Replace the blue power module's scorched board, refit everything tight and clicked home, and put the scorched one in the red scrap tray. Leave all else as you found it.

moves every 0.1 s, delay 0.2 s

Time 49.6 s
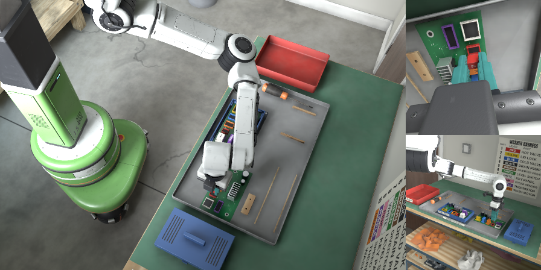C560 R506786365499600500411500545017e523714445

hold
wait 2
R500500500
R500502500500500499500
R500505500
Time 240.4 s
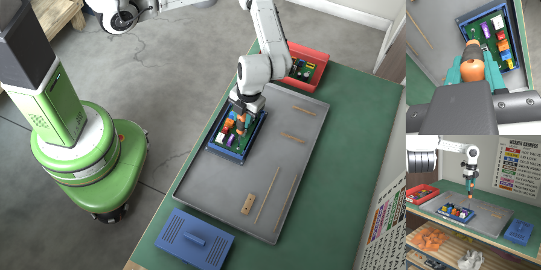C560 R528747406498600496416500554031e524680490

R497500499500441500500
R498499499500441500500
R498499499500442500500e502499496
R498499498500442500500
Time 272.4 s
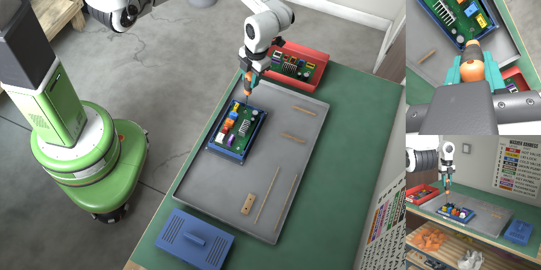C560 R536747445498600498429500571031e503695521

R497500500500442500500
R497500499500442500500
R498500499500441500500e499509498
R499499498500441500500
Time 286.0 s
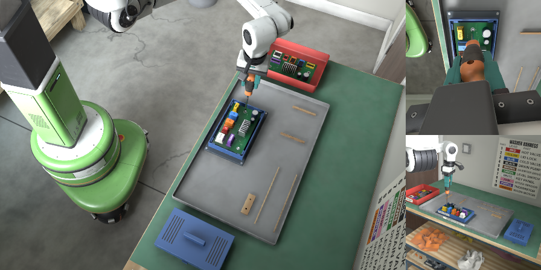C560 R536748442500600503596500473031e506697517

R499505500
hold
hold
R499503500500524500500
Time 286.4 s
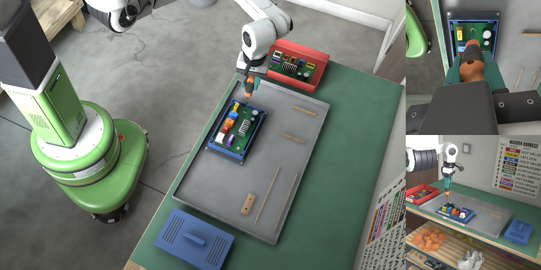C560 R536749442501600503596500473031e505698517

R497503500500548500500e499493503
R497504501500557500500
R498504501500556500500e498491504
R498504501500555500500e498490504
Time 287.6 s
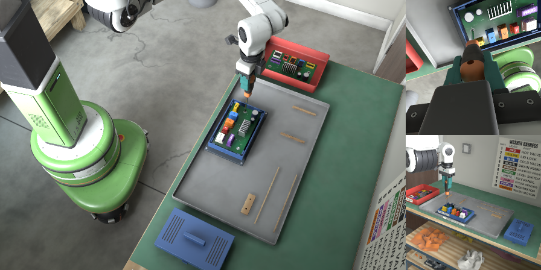C560 R535749444503600498435500424031e503691522

R501504502500555501500
R501504501501555501500
R501504500501555500500
R501504500501554500500
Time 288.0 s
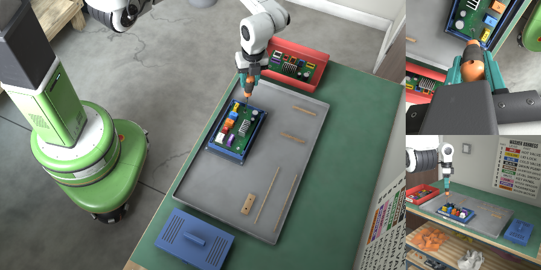C560 R536749444500600496400500493031e502691522

R501504500500554500500
R501504500500555500500e502507496
R501504500501555500500e503505496
R501504499501555501500e505499495
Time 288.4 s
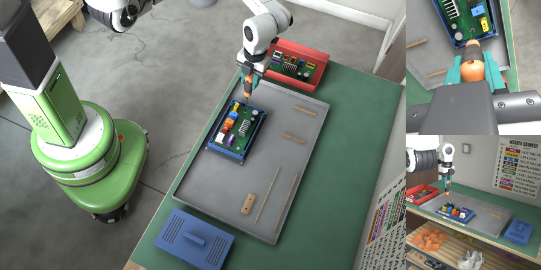C560 R536749444498600497424501565031e503690521

R501504499501555501500e505500495
R500504498501555500500e504502496
R500503499501551500500e503502497
R500498499500533500500e502503497
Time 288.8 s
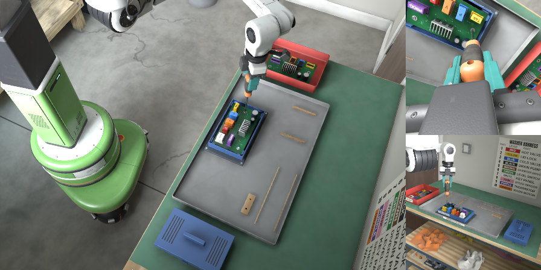C560 R537749444497600499492500600031e505691520

R500493500500511500500
R499492501501490500500
R499496501501473500500
R499500501500458500500e498499502
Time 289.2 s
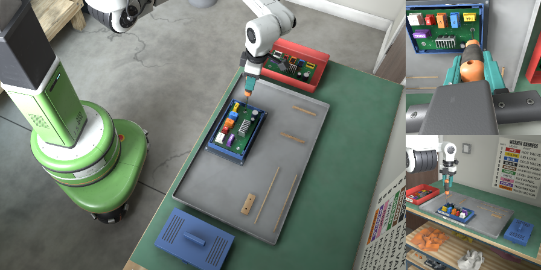C560 R537748444497600501528500596031e505691519

R499500501500448500500
R499499502500443500500e496504503
R498500501500441500500
R498499501500441500500e495507504
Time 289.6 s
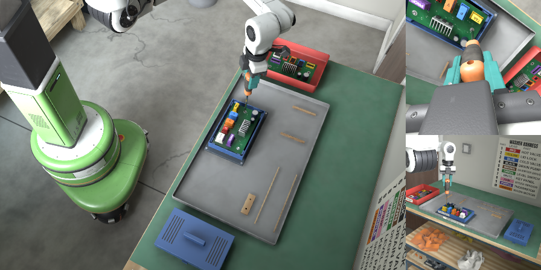C560 R536747444497600499465500594031e505691520

R498499500500442500500
R498500500500442500500
R498500500500442500500e497508501
R498499500500442500500
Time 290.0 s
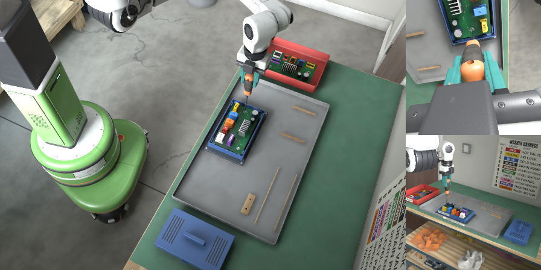C560 R536747444499600497406500535031e503695521

R498499499500441500500
R498500498500441500500e500508497
R498500498500442500500
R499500498500442500500
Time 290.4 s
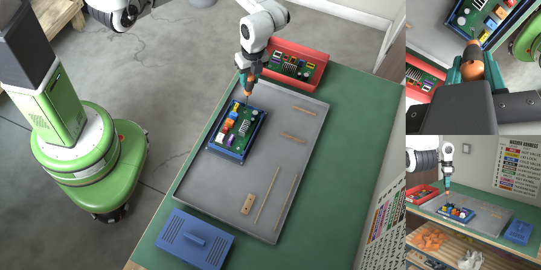C560 R535747444501600497412500453031e502699521

R500500498500441500500e502510494
R500499498500441500500
R500499498500442500500e503510493
R501500498500443500500e505498496
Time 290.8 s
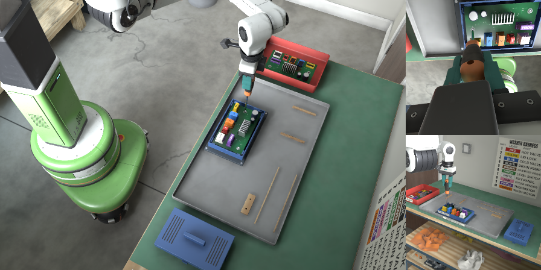C560 R535748443503600500478500403031e502703519

R502500498500443500500e505491499
R501499499500443500500e506481500
R501500499500444500500e507472501
R502499499500450500500e505478502
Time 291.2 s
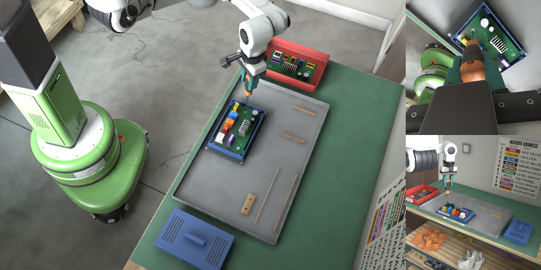C560 R535748443502600502557500418031e504703517

R501499499499460500500
R500500500499477500500
R500502500500491500500
R500505500
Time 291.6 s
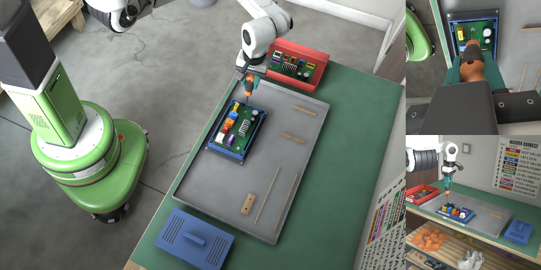C560 R536748442501600503595500470031e506696517

R500508500
R500506500e499500502
hold
hold
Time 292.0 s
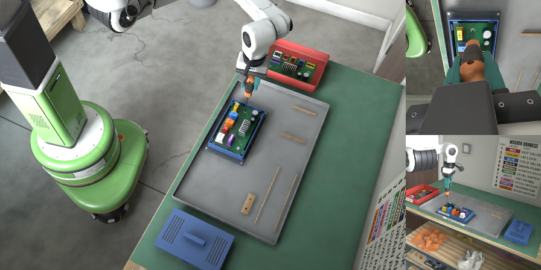C560 R536749442501600503596500473032e505698517

R499504500500525500500
R498504501500549500500e498494504
R497504501500557500500e498492504
R498504501500556500500e498491504
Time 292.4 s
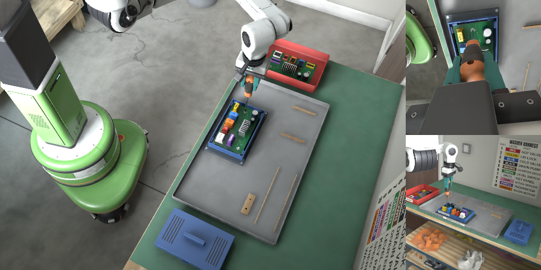C560 R536749442501600503588500452031e506697518

R498504501500555500500e498492503
R498504501500555500500e497495504
R498504502500555500500e497494504
R499504502500555501500e496502504
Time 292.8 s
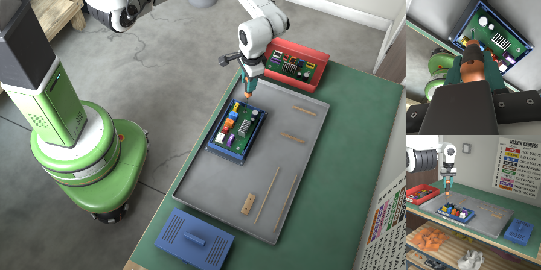C560 R535749443503600501527500404031e505692520

R500504502500555501500
R500504502501555501500
R500504502500555500500
R500504502500555500500
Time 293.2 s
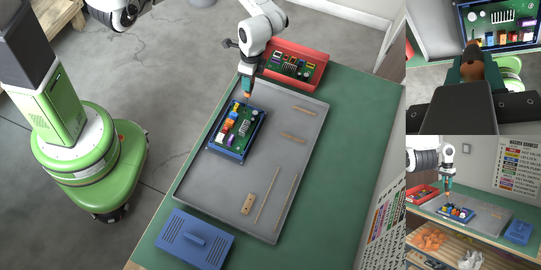C560 R535749444503600498450500413031e503691521

R500504502501555500500
R501504501501555500500e500506499
R501504501501555501500
R502504501501555501500
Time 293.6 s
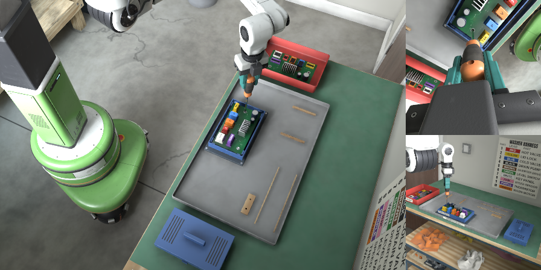C560 R535749444501600497403501474031e502690522

R501504501500555500500
R501504500500551500500e502504497
R501504500501533500500
R500504500501514500500
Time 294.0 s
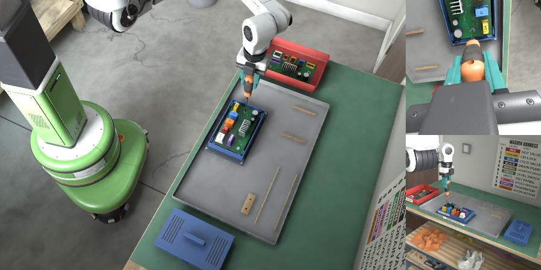C560 R536749445499600497413501549031e503691522

hold
hold
hold
R500504500501523500500
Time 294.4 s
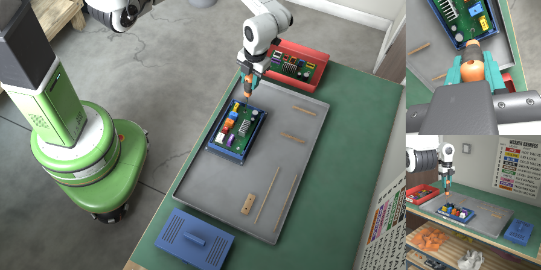C560 R536749444498600497424501565031e503692521

R501504499501545500500
R501504499501555500500
R501504499501552500500
R500504499500535500500
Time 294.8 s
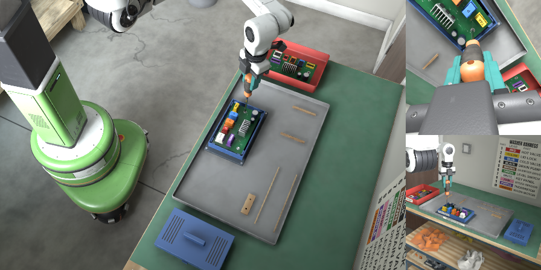C560 R537749444498600498455500589031e504691521

R500504500
R500504500500505500500
hold
hold
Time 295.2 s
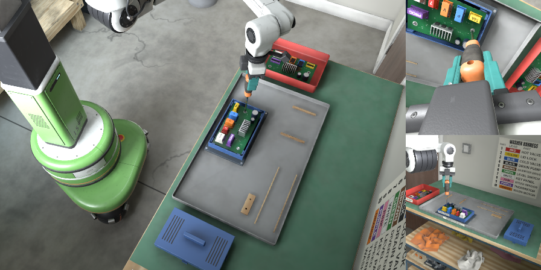C560 R537749444497600499491500600031e505690520

R500497500500501500500e500503499
R500490500500500500500e500504499
R501476500500498499500e500501500
R504464501500495499500e501493501
R511476503499484497500e499496502
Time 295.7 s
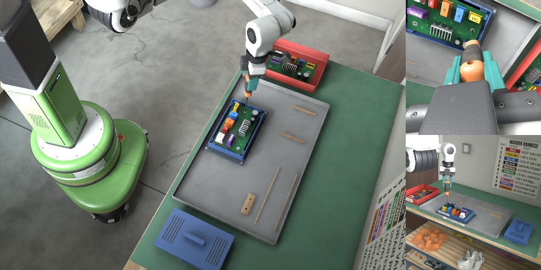C560 R537749444497600500491500600031e505692519

R517493505498472495500e496503504
R520501506496466495500e494507505
R522503506495464495500e494507505
R522503506495464495500
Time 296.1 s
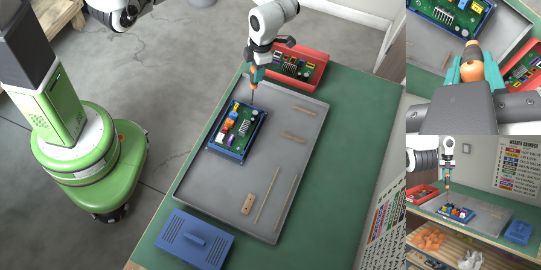C560 R541739445501600498469503595031e504691520

R522503506494465495500
R522503506493465495500
R522502506492465496500
R522502506491466496500
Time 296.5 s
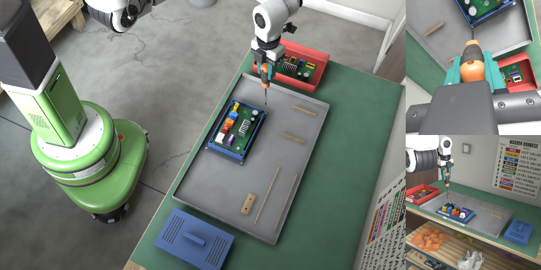C560 R550741448511599493426513566031e502694522

R522503506490466497500e494512502
R522503506489466497500e494511502
R522502507489466497500
R522502506488466498500
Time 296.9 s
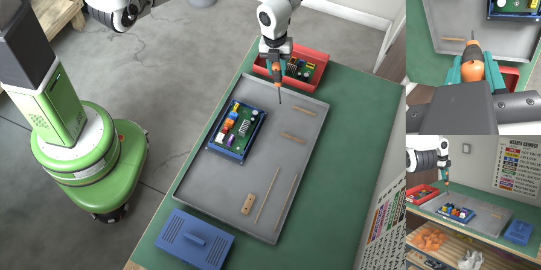C560 R560742450521597488405523520031e500700523

R522502506487466499500
R522502506486467499500
R522502506485467499500
R521502506484468499500
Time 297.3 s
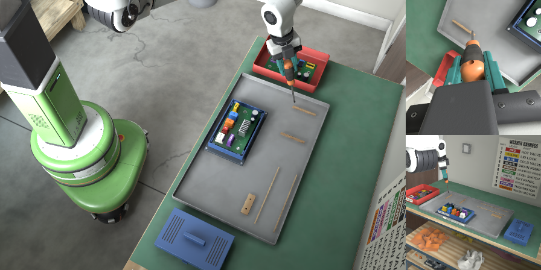C560 R569743453530594484408524468031e498706522

R521503506484468499500e495516496
R519505506484470500500
R516509504485474500500
R511518503490484500500
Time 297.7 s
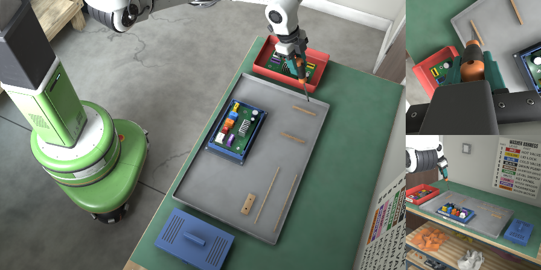C560 R579744456540590480435512425031e496714520

R506527502
R502532501500499500500
R498531500501500501500
R489525505502500504500e494506501
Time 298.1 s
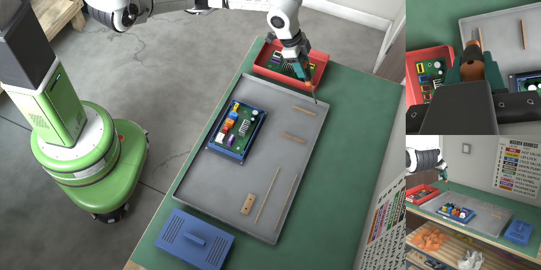C560 R584752457545587477455500410031e493722518

R480519510504500508500
R475519512506500511500
R476520511506500513500
R477522511506500514500
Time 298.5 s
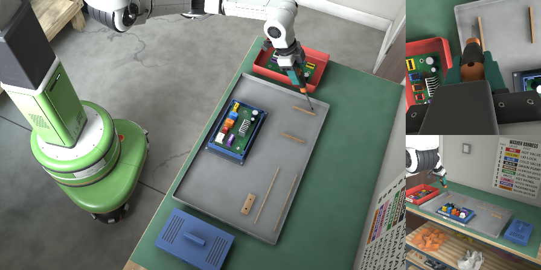C560 R580763459541589480456500410032e490726518

R478523511506501513500
R478526510507501515500
R481526509507500515500
R483526507507500513500
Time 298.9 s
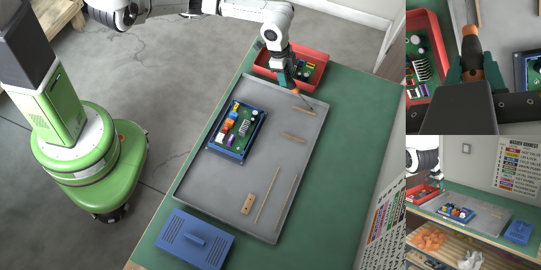C560 R571771464528595486456500410032e487727519

R485526507506500512500e507498495
R486527507506500512500
R488527506506500511500
R490527504504500507500
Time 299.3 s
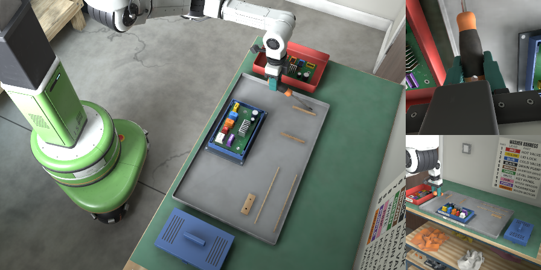C560 R564781467510599495456500410032e490727517

R492526504
R495516502
R498505501
R499501500
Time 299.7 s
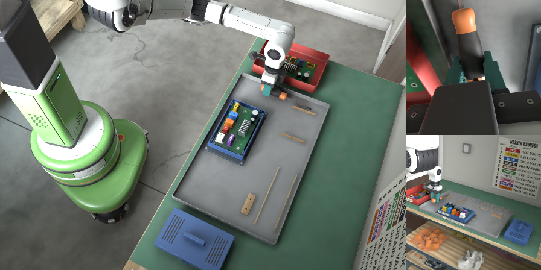C560 R560793469501600500456500410032e490730514

hold
hold
R499501500500500501514
R499501500500500501511
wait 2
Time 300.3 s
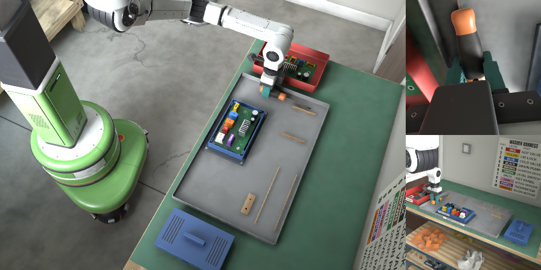C560 R559794469501600499456500410031e489730514

hold
hold
R501493500
R501482500
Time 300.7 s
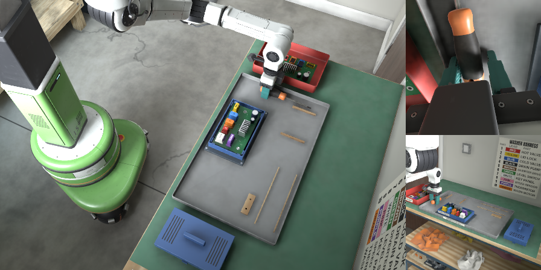C560 R559795469500600500456500410042e489730514

R500470500
R498462499e506483509
R494465496500506500500
R488476491500518500500
